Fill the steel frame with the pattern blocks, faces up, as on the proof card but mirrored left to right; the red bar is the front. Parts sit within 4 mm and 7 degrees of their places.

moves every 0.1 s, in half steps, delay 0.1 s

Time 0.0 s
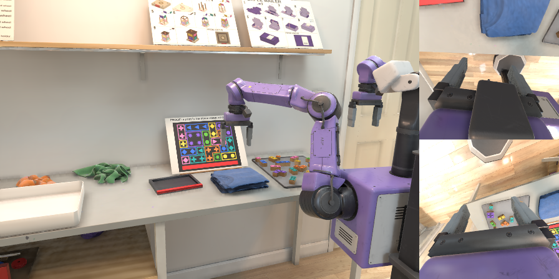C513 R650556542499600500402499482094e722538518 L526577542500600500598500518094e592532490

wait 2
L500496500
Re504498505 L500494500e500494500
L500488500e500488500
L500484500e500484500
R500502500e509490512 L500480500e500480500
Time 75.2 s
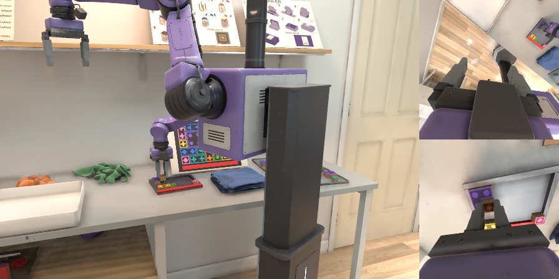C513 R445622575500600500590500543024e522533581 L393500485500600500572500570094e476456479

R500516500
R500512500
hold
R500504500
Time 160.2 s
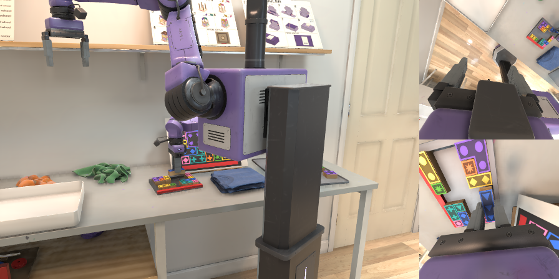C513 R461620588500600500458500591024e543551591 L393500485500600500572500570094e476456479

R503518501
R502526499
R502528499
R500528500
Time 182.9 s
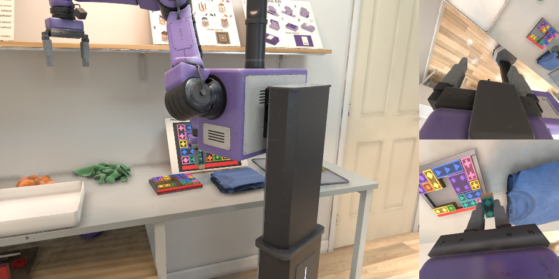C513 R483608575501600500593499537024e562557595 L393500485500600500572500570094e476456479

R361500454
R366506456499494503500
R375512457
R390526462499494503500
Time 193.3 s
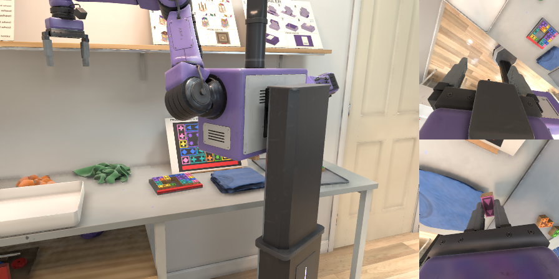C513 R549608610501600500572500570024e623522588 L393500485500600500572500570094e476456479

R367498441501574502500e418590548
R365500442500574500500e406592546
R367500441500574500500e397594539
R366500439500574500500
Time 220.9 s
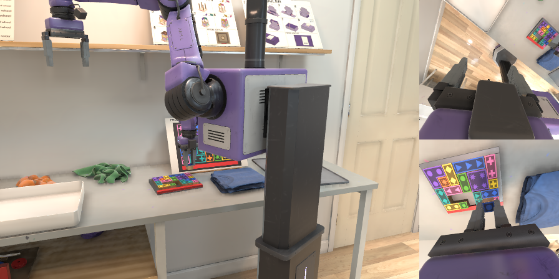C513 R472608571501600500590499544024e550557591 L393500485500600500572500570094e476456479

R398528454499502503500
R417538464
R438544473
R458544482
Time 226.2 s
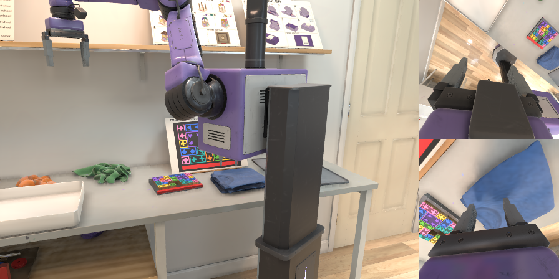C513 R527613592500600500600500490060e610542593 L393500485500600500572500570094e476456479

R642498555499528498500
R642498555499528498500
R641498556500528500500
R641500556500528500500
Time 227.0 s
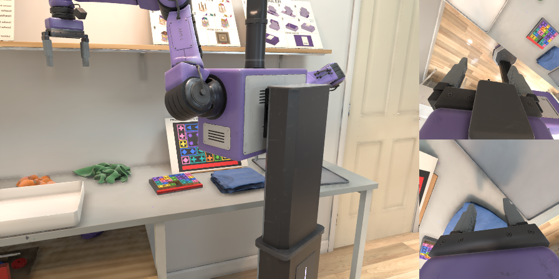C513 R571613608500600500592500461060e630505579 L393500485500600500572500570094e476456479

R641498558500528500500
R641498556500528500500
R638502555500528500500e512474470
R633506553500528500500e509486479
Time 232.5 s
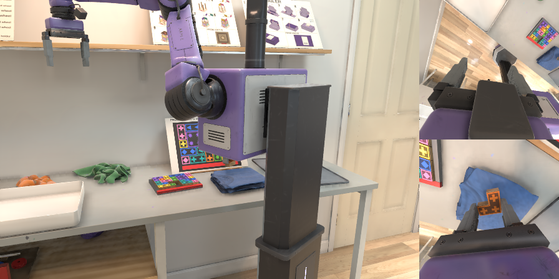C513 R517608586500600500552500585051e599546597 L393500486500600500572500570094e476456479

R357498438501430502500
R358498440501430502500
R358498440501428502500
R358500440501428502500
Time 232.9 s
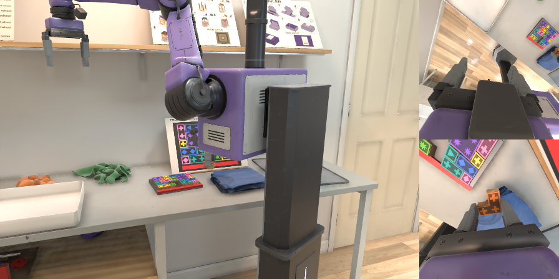C513 R494608577500600500517500599051e575552599 L393500485500600500572500570094e476456479

R365504442501428502500e355504476
R373512445501432502500
R389522454499438503500
R405532460499446503500
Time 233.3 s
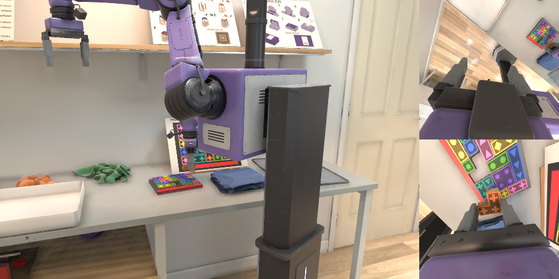C513 R474610569501600500479500598051e553552595 L393500485500600500572500570094e476456479

R428540470499458503500
R446544478499470503500
R467542487501482502500
R482536492498490501500
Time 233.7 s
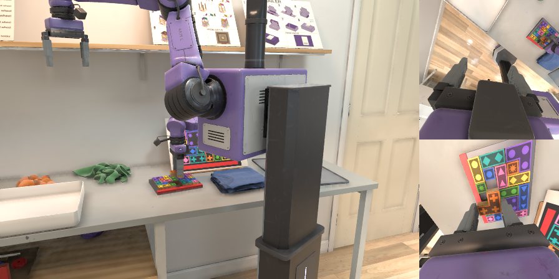C513 R464616565500600500460500592051e543553590 L393500485500600500572500570094e476456479

R492526497
R497518499500498500500
hold
hold
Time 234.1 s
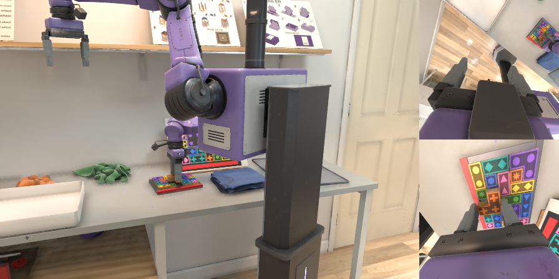C513 R463619564500600500458500591051e542554589 L393500485500600500572500570094e476456479

hold
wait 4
R500504500
R501508502
R500514500
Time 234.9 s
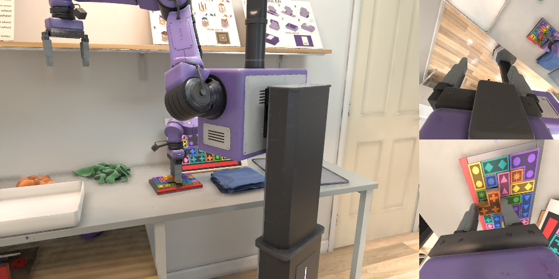C513 R463620564500600500458500591051e542555589 L393500485500600500572500570094e476456479

R500518500
R500516500
R501514502
R501514502
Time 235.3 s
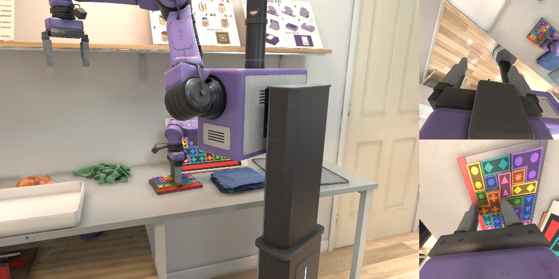C513 R463622564500600500458500591051e542556588 L393500485500600500572500570094e476456479

R501516502
R500514500
R501512497
hold
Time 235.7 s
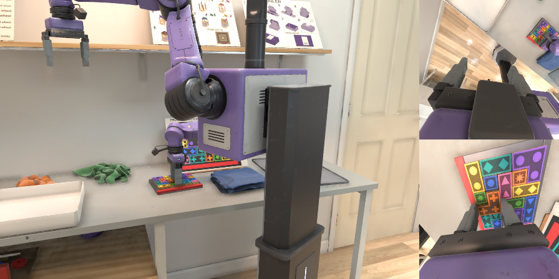C513 R463625564500600500458500591051e542556588 L393500485500600500572500570094e476456479

hold
hold
hold
R501500502500500500540
R501500502500500500540
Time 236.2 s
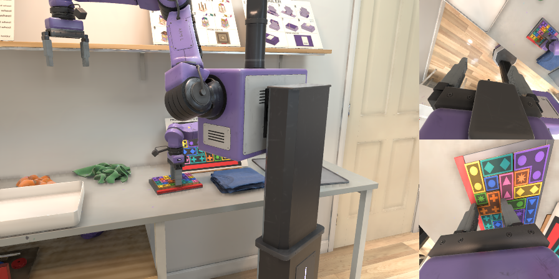C513 R463625564500600500458500591062e542557587 L393500485500600500572500570094e476456479

R500500500500500500532
hold
R500492500
R500478500e501496504
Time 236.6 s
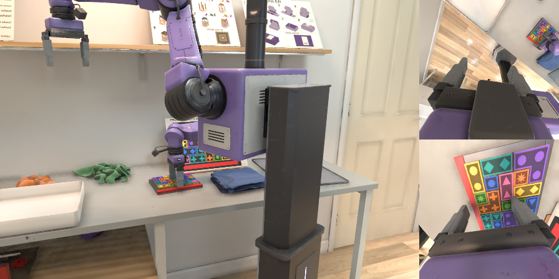C513 R463625564500600500458500591094e542557587 L393500485500600500572500570094e476456479

R502462499e503490507
R505450496
R509436490
R513418484
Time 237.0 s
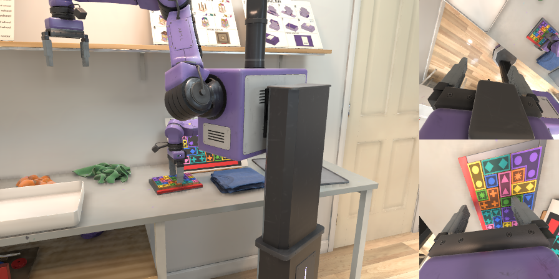C513 R463618564500600500458500591094e543555589 L393500485500600500572500570094e476456479

R518400480
R520390479
R520394479
R519408482
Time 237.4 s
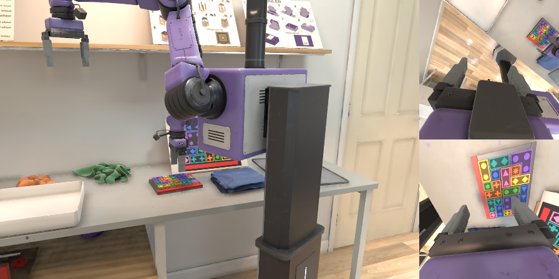C513 R466603561499600500458499591094e544547593 L393500485500600500572500570094e476456479

R514430486
R509452490e498482507
R505472496
R504486499
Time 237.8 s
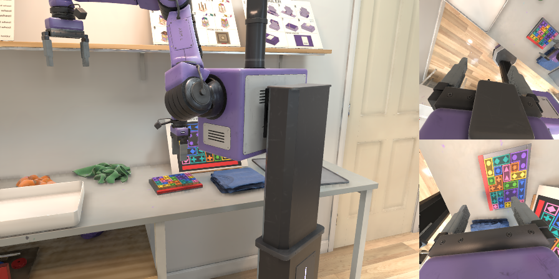C513 R468593559500600500458500591094e544543595 L393500485500600500572500570094e476456479

hold
hold
hold
hold
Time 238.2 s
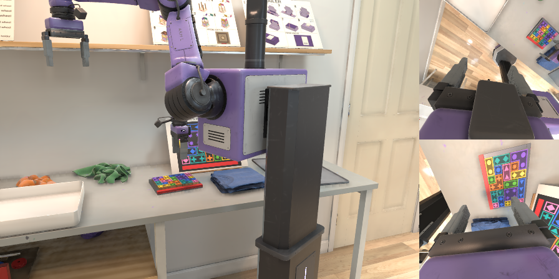C513 R468593559500600500458500591094e544543595 L393500485500600500572500570094e476456479

hold
hold
hold
hold
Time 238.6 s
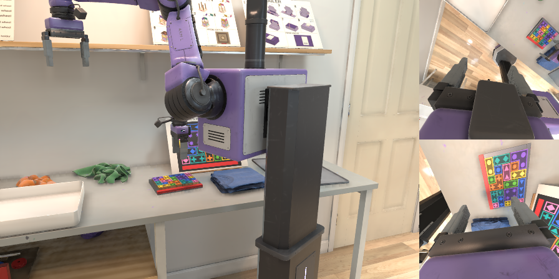C513 R468593559500600500458500591094e544543595 L393500485500600500572500570094e476456479

hold
hold
hold
hold
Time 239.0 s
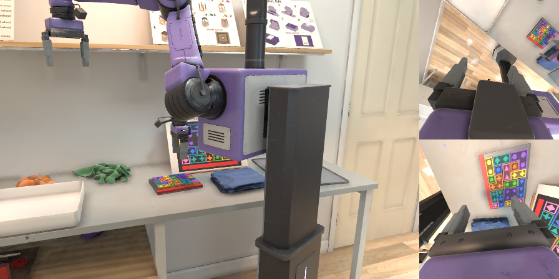C513 R468593559500600500458500591094e544543595 L393500485500600500572500570094e476456479

done
